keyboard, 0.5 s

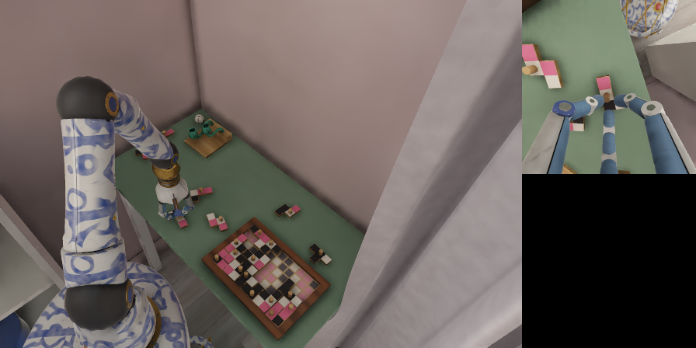R -225 976 659, 0 100 0, -98 0 18, 18, tips 0 -17 147, 15 9 147, -15 8 147. Base. Camera 1784, 2 77 64, 100 -3 0

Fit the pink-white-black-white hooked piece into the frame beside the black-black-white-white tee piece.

> d3 f6 w1 x1
